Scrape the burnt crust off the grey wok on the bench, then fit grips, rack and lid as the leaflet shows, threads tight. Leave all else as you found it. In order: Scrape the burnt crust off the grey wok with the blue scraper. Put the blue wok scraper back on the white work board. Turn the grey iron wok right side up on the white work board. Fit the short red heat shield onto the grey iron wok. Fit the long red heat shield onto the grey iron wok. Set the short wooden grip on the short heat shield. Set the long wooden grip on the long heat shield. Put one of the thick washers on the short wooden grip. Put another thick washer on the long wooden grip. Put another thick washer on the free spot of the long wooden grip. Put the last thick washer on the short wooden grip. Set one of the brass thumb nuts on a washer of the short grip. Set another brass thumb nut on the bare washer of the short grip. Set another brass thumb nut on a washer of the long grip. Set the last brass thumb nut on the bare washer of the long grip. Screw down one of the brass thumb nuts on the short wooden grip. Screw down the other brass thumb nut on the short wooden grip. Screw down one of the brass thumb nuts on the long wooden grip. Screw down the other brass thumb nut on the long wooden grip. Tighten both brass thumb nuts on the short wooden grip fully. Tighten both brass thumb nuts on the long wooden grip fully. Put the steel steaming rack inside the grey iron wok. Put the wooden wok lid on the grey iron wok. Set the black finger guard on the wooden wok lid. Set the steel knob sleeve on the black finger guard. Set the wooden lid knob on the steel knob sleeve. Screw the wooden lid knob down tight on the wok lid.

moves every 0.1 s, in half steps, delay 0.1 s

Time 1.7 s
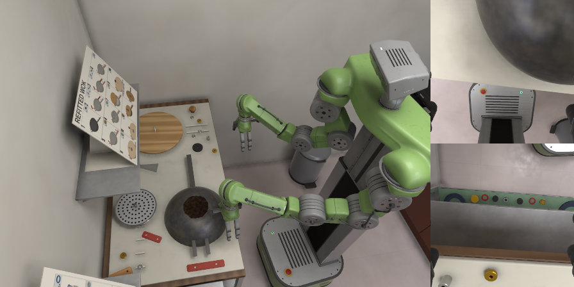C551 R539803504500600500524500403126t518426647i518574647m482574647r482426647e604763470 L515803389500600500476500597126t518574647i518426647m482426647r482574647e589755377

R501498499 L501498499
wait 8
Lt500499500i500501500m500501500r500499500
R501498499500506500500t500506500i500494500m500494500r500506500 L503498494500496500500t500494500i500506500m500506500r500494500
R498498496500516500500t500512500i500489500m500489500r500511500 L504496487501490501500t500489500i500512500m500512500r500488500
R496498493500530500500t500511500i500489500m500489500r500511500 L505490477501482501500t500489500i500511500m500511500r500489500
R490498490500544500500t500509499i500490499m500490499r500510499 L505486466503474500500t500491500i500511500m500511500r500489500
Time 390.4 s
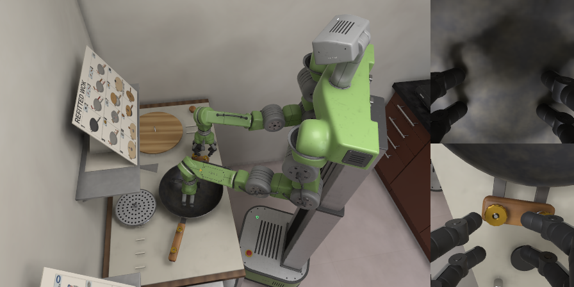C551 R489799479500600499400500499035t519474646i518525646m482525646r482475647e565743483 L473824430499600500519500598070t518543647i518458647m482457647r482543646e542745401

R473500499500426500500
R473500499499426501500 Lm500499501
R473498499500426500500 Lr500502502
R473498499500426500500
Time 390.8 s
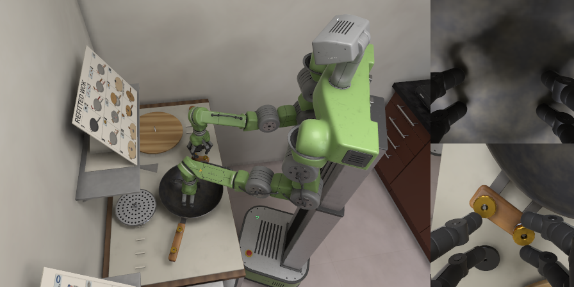C551 R483799479500600500417500444035t519474646i518525646m482525646r482475647e558744483 L473824430499600500519500598070t518543647i518457646m482457646r482543646e542745401

R474500498500426500500
R474500498501424501500
R473500497501426501500
R474500498500428500500
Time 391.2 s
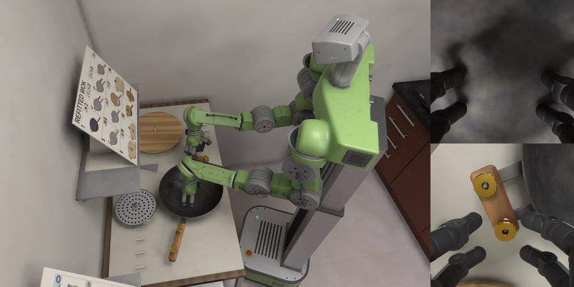C551 R479799479501600500451500413035t519474646i518525646m482525646r482475647e554744482 L473824430500600500519500598070t518543647i518457646m482457646r482543647e542745401

R476500499500434500500
R482502499499446501500e483512501 Li500499501e504508498
R486504498499460501500
R493504499500476500500
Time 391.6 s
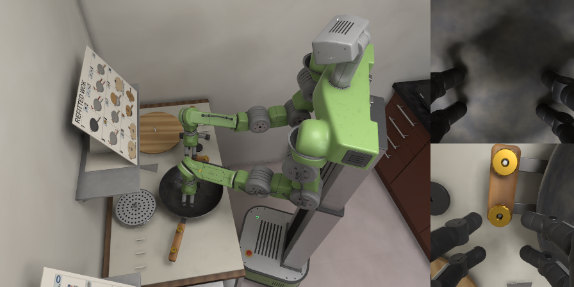C551 R474799479500600500495500400035t519474646i518525646m482525646r482475647e550745482 L473824430500600500519500598070t518543647i518457646m482457646r482543647e542745401

R494502500
R497504500500496500500 Lr500503501
L508524494
R500500500 Li500498500
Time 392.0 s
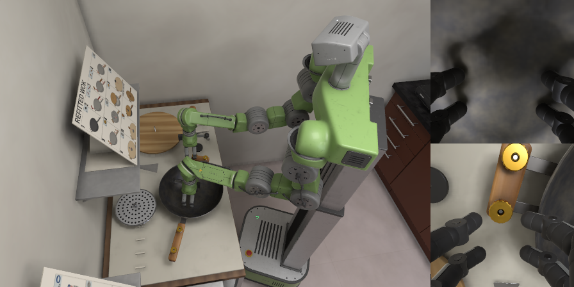C551 R473800479500600500507500400035t519474646i518525646m482525646r482475647e549746482 L473824430499600500519500598070t518543647i518457647m482457647r482543647e542745401

L507526496
hold
hold
R500508500
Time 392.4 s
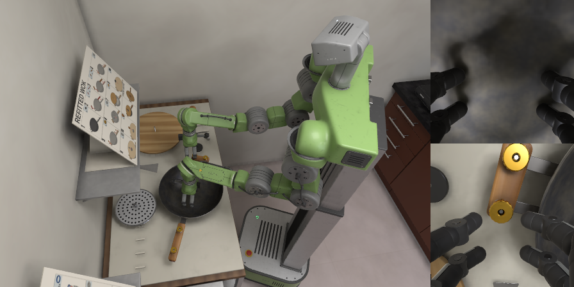C551 R473800479500600500507500400035t519474646i518525646m482525646r482475647e549746482 L473824430500600500519500598070t518543647i518458647m482457646r482543646e542745401

R500514500
R500524500
R500526500 Li500497500
R500522500
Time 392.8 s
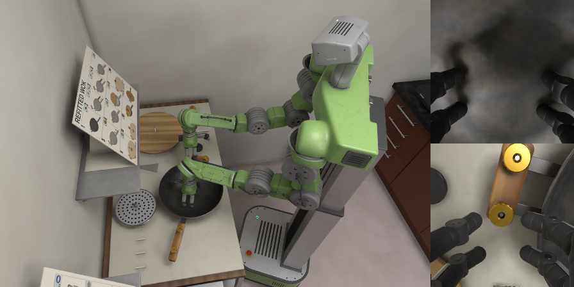C551 R473803479501600500507500400035t519474646i518525646m482525646r482475647e549748482 L473824430500600500519500598070t518543647i518458646m482457646r482543646e542745401

R500516500t500502500i500498500m500498500r500503500
Rt500508500i500492500m500492500r500508500 Li500498501
Rt500511500i500488500m500489500r500512500
Ri500492500m500492500r500507500
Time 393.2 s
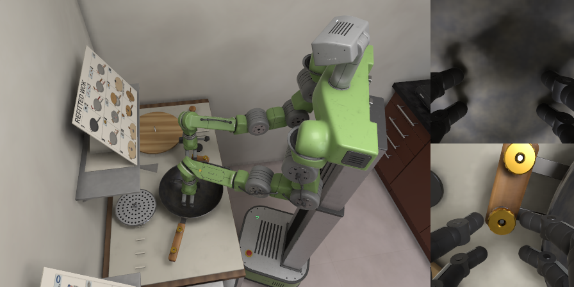C551 R473806479500600500507500400029t519477646i518523647m482522646r482478647e549749482 L473824430500600500519500598071t518543647i518456646m482457646r482543646e542745401

Rt500503499i500495498m500495498r500505498
Rt500507496i500487494m500490495r500510495
Rt500512494i500481491m500485493r500516492 Lm500498502
Rr500513494
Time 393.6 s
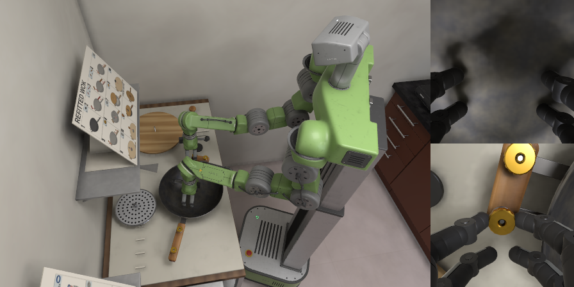C551 R473806479500600500507500400020t519482646i518518646m482512644r482488645e549749482 L473824430499600500519500598071t518543647i518456647m482457646r482543646e542745401

Rt500514495i500481493m500491497r500509497 Lm500498501
Li500499500
R499500499500502500500
R499500499i500480492r500508496 Lm500497501
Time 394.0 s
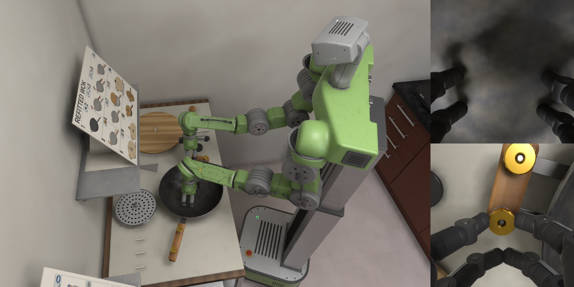C551 R473806479500600500507500400018t519483646i518517646m482506643r482495643e549749482 L473824430500600500519500598071t518543647i518456647m482457647r482543646e542745401

hold
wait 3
R500500500500506500500
R499500504500530500500
R500500508501558499500
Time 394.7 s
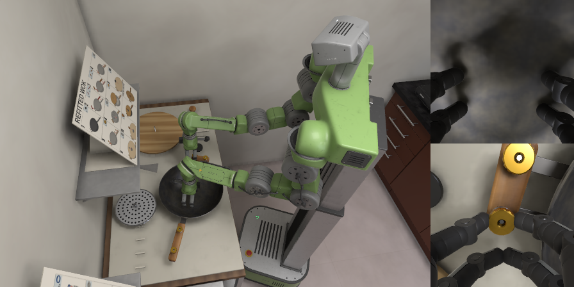C551 R473806479500600500505500400018t519483646i518517646m482506643r482495643e549749482 L473824430500600500519500598071t518543647i518456647m482457647r482543646e542745401

R503500514501588499500 Li500499500
R508500515500610500500 Li500500499r500502502
R510500515500622500500 Li500501500
R513500512500624500500 Lm500496501
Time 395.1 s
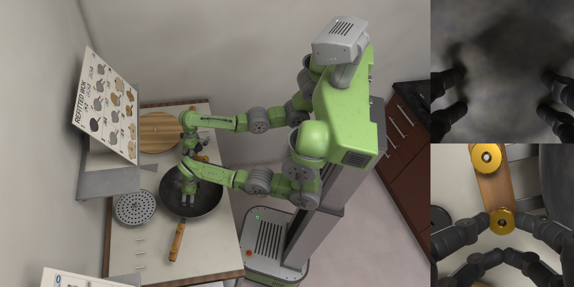C551 R474806481500600500451500413018t519483646i518517646m482506643r482495643e550747483 L473824430500600500519500598071t518543647i518456646m482457647r482543647e542745401

R516500509501624499500e514492502 Lr500502501
R517500505501624499500e517496502
R517500502500624500500 Lm500497500
R518500498500620500500t500510496i500485494m500494497r500506497
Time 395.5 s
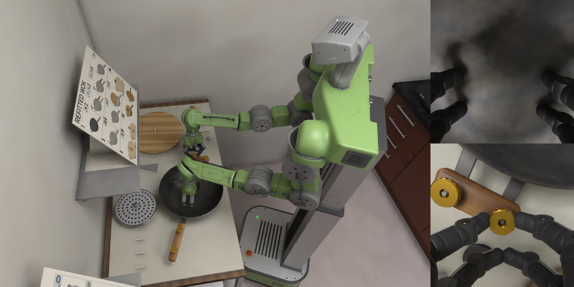C551 R477806484500600500402501482018t519483646i518517646m482506643r482495643e553745484 L473824430500600500519500598070t518543647i518457647m482457647r482543647e542744401

R515500495500604500500t500503499i500495498m500498499r500502499
R511500494501582499500t500499500i500501500m500501500r500499500 Lm500496501
R506500497500548500500t500499500i500501500m500501500r500499500
R501500499500514500500t500498500i500501500m500502500r500498500
